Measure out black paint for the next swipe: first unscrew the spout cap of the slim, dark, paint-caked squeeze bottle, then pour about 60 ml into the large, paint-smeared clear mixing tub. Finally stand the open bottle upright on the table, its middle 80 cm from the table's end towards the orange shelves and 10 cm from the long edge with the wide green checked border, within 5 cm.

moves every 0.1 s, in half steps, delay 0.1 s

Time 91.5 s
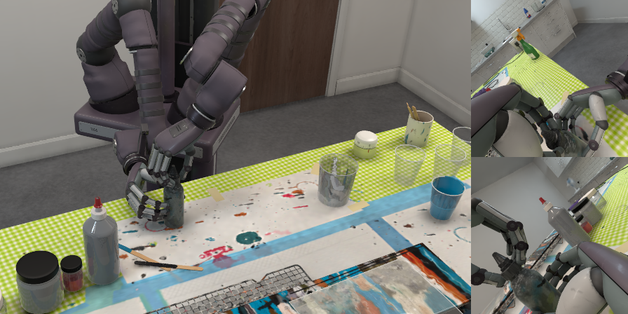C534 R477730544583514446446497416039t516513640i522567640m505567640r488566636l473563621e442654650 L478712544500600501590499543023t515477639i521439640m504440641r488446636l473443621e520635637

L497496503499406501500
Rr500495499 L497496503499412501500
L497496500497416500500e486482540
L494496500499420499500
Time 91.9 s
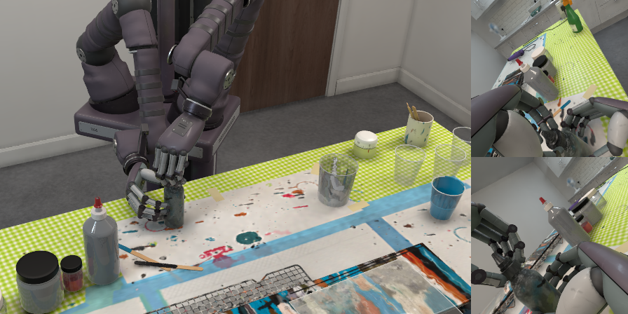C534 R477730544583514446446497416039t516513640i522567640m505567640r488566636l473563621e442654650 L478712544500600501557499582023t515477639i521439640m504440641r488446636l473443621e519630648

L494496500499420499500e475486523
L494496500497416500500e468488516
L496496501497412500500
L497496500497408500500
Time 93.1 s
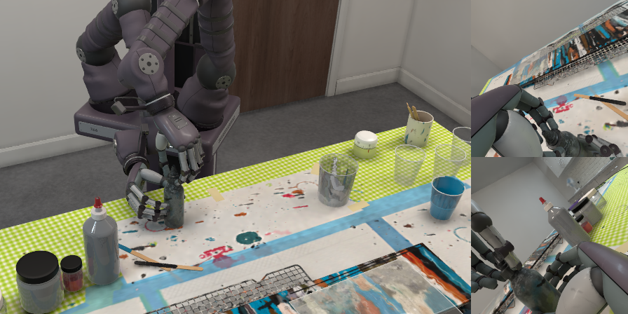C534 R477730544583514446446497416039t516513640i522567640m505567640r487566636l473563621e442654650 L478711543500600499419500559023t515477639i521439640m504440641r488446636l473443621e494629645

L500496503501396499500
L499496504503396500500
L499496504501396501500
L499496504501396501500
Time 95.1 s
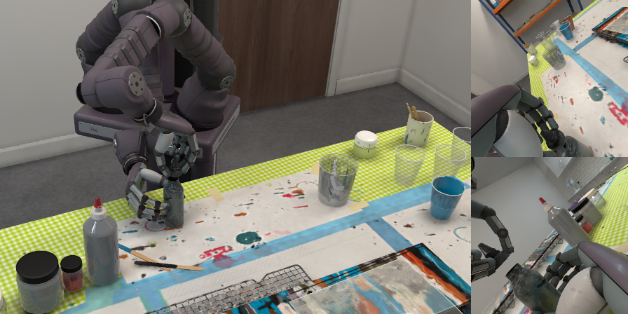C534 R477730544583514446446497416040t516513640i522567640m504567640r488566636l473563621e443654650 L479706542500600500414500448023t516477639i521438640m504440641r488446636l473443621e470648621

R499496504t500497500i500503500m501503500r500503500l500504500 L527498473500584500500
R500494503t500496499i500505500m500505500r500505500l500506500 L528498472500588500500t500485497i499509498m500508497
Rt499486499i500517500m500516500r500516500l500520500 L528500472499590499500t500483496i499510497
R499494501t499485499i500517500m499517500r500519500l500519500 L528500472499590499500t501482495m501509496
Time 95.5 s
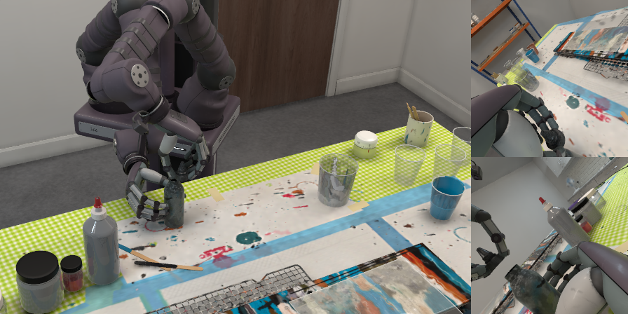C534 R477730544583514446446497416050t516508640i522572640m505572641r488570636l473569621e442653650 L484706537500600500400500491023t516477639i521439641m503440641r488446636l473443621e474642627

Rt499491500i499511500m499511500l500515500 L528500472499590499500
Rt500499500r500505500l500507500 L528500472500588500500
L528500472499588501500
R497498503t500501500 L527500470499590501500
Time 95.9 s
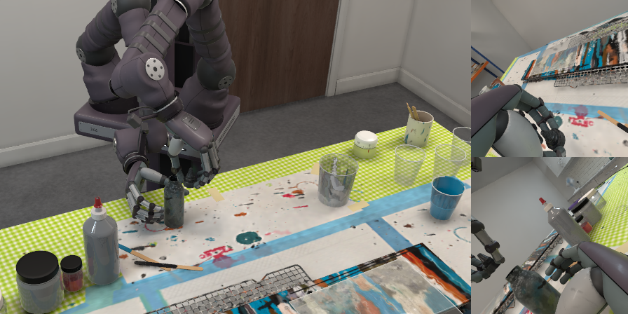C534 R477730544583514446446497416076t515496639i521587640m504586641r488587636l473589621e442653650 L488706532500600501408500539022t516477639i521439641m504440641r488446636l473443621e484635634

R492496509t500501500 L528500472497590500500
R480492514 L528500472497590500500
R465486524e484482510 L528500472497590500500
R446482534e476472516 L528506472499586501500
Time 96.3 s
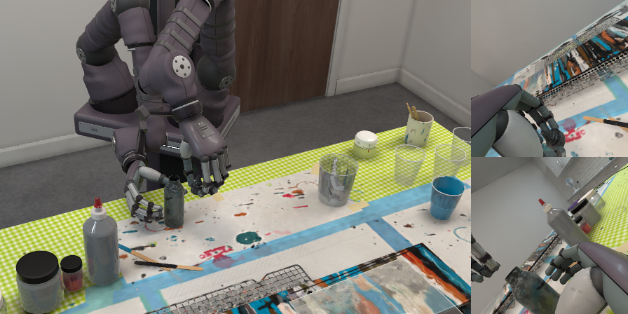C534 R475729545583514446445497416074t515497639i521587640m504586641r488587636l473589621e441652650 L493706527500600501438500578022t516477639i521439641m504440641r488446636l473443621e496631639

R425474544501502501500e465460524 L525536474499576501500t500482495
R408466550503506503500e454448533 L521574479499560501500
R396458549506514503500e448440547 L513610487497540500500
R390452543509520506500e447438557 L506628494
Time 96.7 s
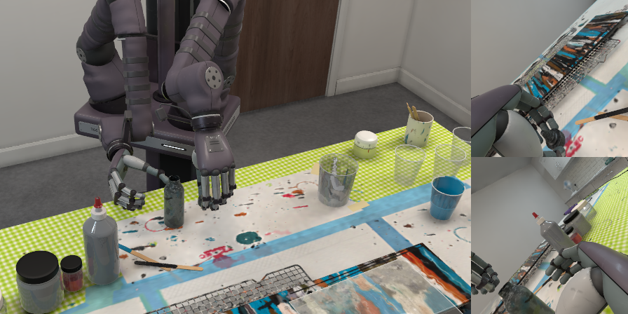C534 R464725552581515444444498417074t515497639i521587640m504586641r488587636l473589621e437646654 L497713523501600501474500597022t516477639i521439641m504440641r488446636l473443621e504632638

R387448535511526508500e451438570 L503626500499508501500
R386444527513530510500e455440577 L501614504
R387442523514534511500 L501592504
R388444522514534511500 L500572503
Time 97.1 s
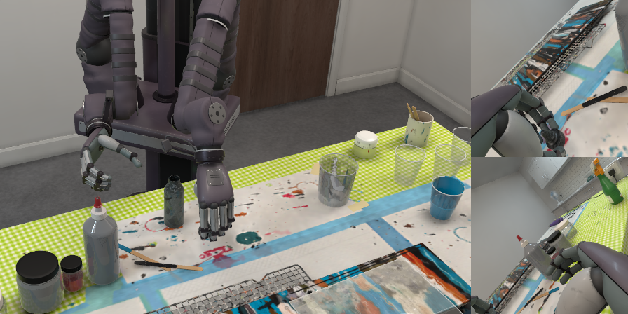C534 R445718556572523434433500426074t515497639i521587640m504586641r488587636l473589621e428636664 L497733522500600500480500598022t516477639i521439641m504440641r488446636l473443621e501635632

R400448519513530510500 L500550503t499488498i500507498m500507497
R415456517511526508500 L499532501
R445470510 L500518503
R472484506504510504500
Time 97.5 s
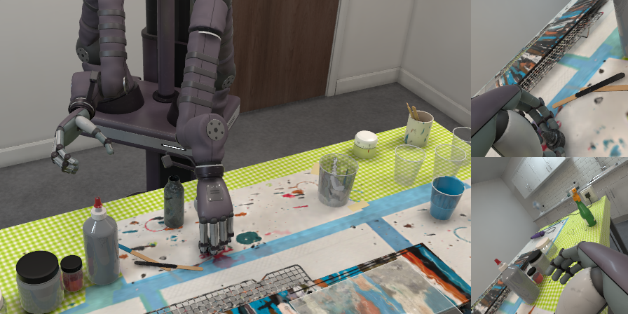C534 R429710559559531425421500438074t515497639i521587640m504586641r488587636l473589621e423629676 L498742523500600500480500598023t515478640i522439641m504441641r488446636l473443621e495637628

hold
Lt501486497
Lt501484496i499508497
Lt501482496i499509497m501508497
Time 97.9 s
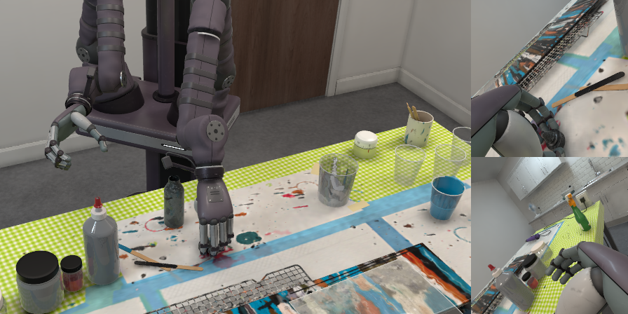C534 R426709559556533424420500441074t515497639i521587640m504586641r488587636l473589621e422628679 L497742523500600500480500598023t514478640i522439641m504441641r488446636l473443621e494637628

R494494503500502500500 Lt501491498i499504498m500504498
R484488504501504501500e506498511 Lt500501500i500500501m499500500
R480486506501506501500 Lt500502500i500498500m500498500r500498500l500498500
R483490506 Lt500504500i500496500m500496500r500495500l500495500
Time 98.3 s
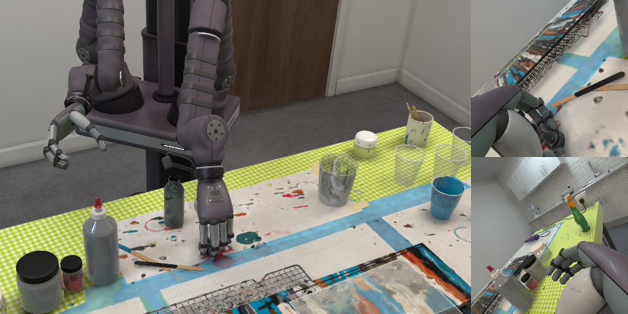C534 R425709559555534424419500442074t515497639i521587640m504586641r488587636l473589621e422628679 L497742522500600500480500598025t515479640i521439641m503440641r488446636l473443621e494637628

L499490501t500509500i500489500m501488500r500484500l500487500
L499474501t500515500i500484500m501484499l500488501
L500448503t501512500m500489500r500487500l500489500
L500426506499500501500t501503500i500497500m500497500r500493500l500492500
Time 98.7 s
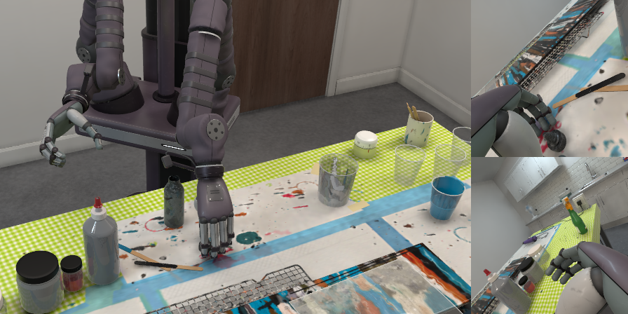C534 R424708559554534423418500443074t515497639i521587640m504586641r488587636l473589621e423628681 L497740522500600500480500598051t515491640i521425641m504425640r488430636l473429621e495637628

L504410518494496514500t500509500i500492500m500491500r500485500l500485500
L512406537489490531500t500510500i500490500m500489500r500486500l500485500
L520408556483486548500l500489499
L524416569478482560500m500496500
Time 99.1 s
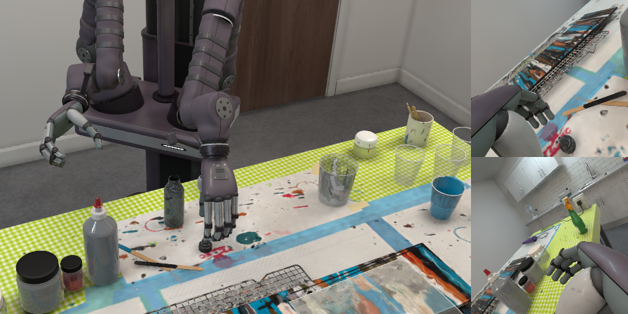C534 R424708559554534423418500443074t515497639i521587640m504586641r488587636l473589621e423628681 L498727525491600496477502597072t515502640i522414641m504415641r487414636l473412621e503633636

L523432565479484555500
L513456549485488541500
L506478531492494526500
L500490520496496516500
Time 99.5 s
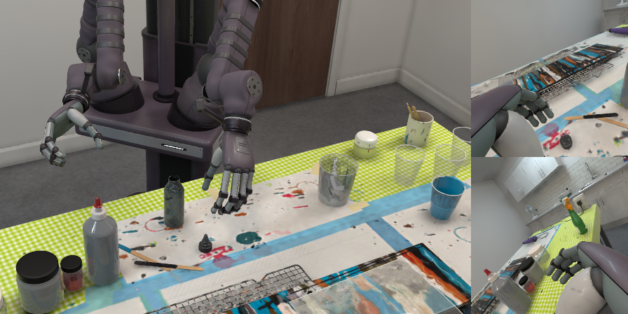C534 R424708559554534423418500443074t515497639i521587640m504586641r488587636l473589621e423628681 L500716534465592484468504595076t515503640i522413641m504413641r487412636l473410620e519629652

L499492516497498511500
L500492514496496510500
L499492516496498510500
L500492514496496510500
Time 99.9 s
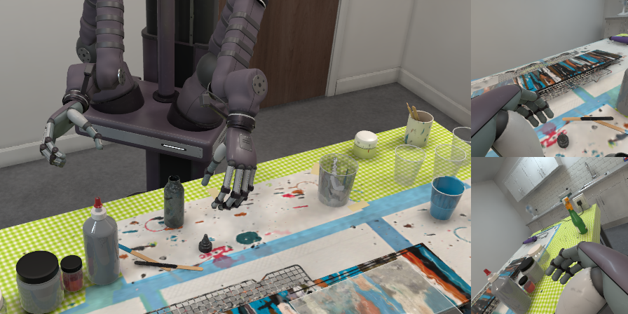C534 R424708559554534423418500443074t515497639i521587640m504586641r488587636l473589621e423628681 L500715535459590482467504594076t515503640i522413641m504413641r487412636l473410620e522629655

L500492511496496510500
L501492513496496510500
L500490514496498510500
L501482516494498509500e537508525
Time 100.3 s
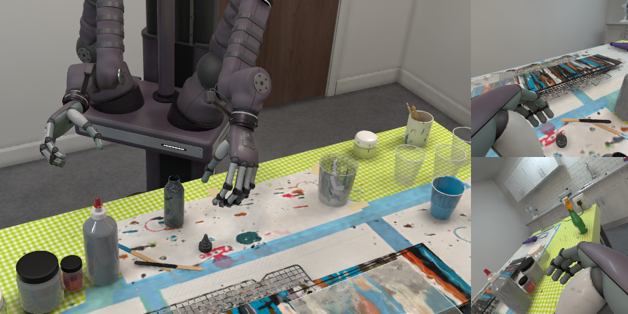C534 R424708559554534423418500443074t515497639i521587640m504586641r488587636l473589621e423628681 L500714537454586479464504593076t515503640i522413641m504413641r487412636l473410620e525629658

L501480516493496507500e550514527
L499490516494496509500e564522521
L494506523497496514500e598542518
L486518531496496521500e643576518
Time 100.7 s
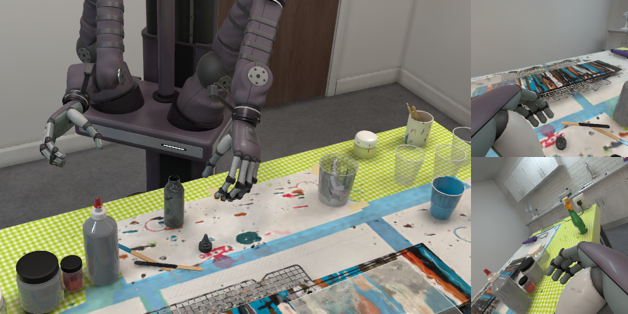C534 R424708559554534423418500443074t515497639i521587640m504586641r488587636l473589621e423628681 L501711538451584475462506593076t515503640i522413641m504413641r487412636l473410620e532631662

L485522535493494527500e671610517
L483522537492494528500
L483518537490492530500
L482518541487492533500
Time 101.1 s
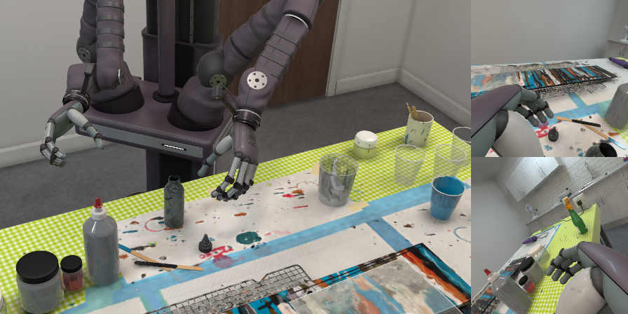C534 R424708559554534423418500443074t515497639i521587640m504586641r488587636l473589621e423628681 L498714543441575471459503591076t515503640i522413641m504412641r487412636l473410620e555645665

L479520547485490538500
L480520545486490537500
L482514538489492531500
L486508526492494520500
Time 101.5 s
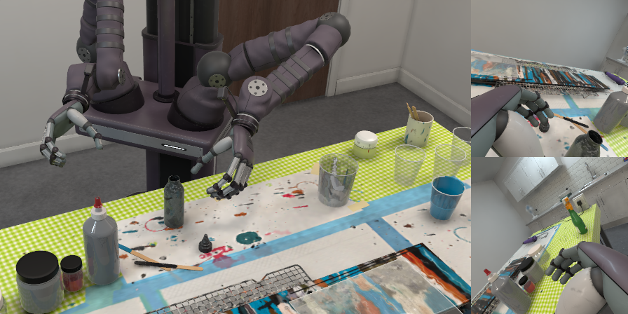C534 R424708559554534423418500443074t515497639i521587640m504586641r488587636l473589621e423628681 L495717549430560462453501588076t515503640i522413641m504412641r487412636l473410620e577671667

L492502514
hold
hold
hold
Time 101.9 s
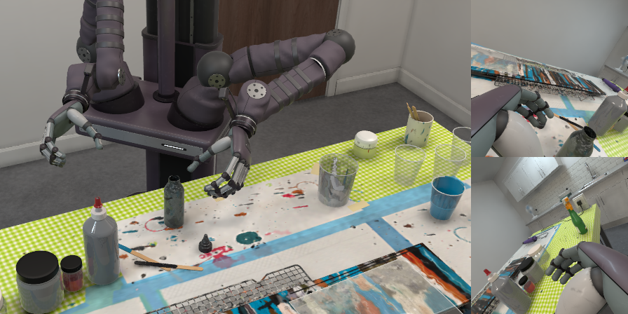C534 R424708559554534423418500443074t515497639i521587640m504586641r488587636l473589621e423628681 L494717551427554459452500588076t515503640i522413641m504412641r487412636l473410620e582684668

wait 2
L487508496e504520482
L473518487e508548458
L455532478e507564431
L443538472t500495500i499505500m500505500r500505500l500506500e500568415
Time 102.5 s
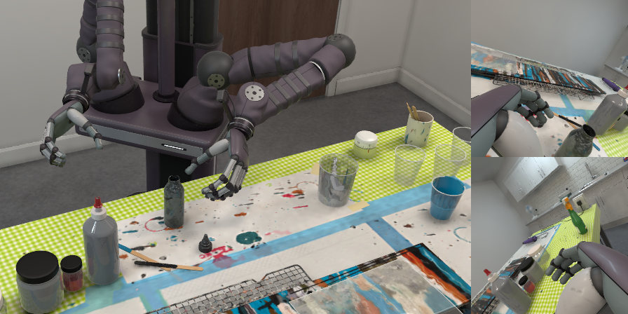C534 R424708559554534423418500443074t515497639i521587640m504586641r488587636l473589621e423628681 L492719551427555459452500588076t515503640i522413641m504412641r487412636l473410620e582686666

L442540471e497572415
L446536475i500505500m500505500r500505500l500506500e495582422
L457530480500500500500t500497500i500505500m500505500r500505500l500504500
L466522486t500497500m500505500
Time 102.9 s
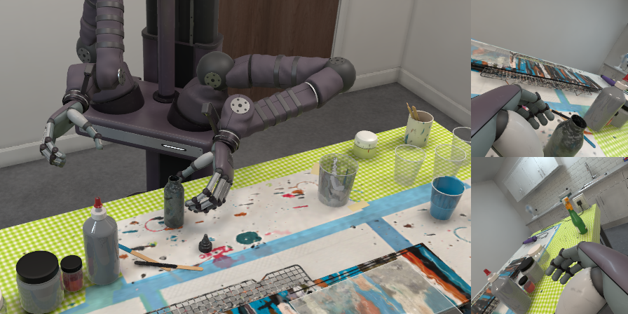C534 R424708559554534423418500443074t515497639i521587640m504586641r488587636l473589621e423628681 L484725546427554459452500588066t515499640i521418641m504417641r487417636l473416620e582698653

L479514493t500497500i500503500m500503500
Lt500501500i500501500
Lt500494500i500504499m500502499
L499498501t500497500i500505500m500505500r500505500l500505500
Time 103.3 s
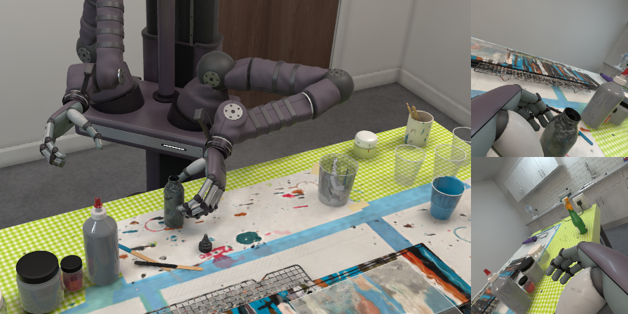C534 R424708559554534423418500443074t515497639i521587640m504586641r488587636l473589621e423628681 L480728544427554460452500588059t515496640i521422641m504422641r488421636l473418620e581704647

Lt500496500i500505500
Lt499498500i500504501m500504501r500505500l500505500
Lt499497500i500505500m500505500r500505500l500505500
Li500505500m500505500r500505500l500505500
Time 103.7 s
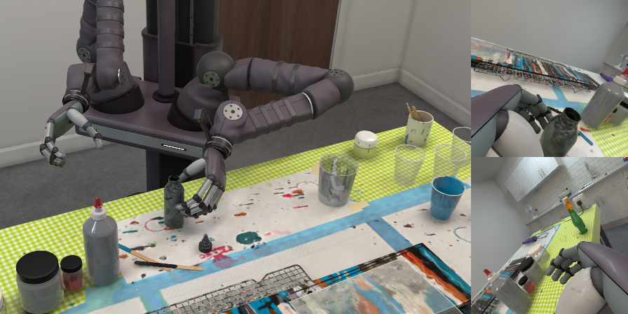C534 R424708559554534423418500443074t515497639i521587640m504586641r488587636l473589621e423628681 L480728544427554460452500588048t515491640i521428641m504428641r488427636l473424620e581704647

Lt500502500i500505500m500506500r500505500l500505500
Lt500503500i500505500m500501500r500505500l500505500
Lt501490499i500503499m500502499r500505500l500505500
Lt501479497i500508497m500504498
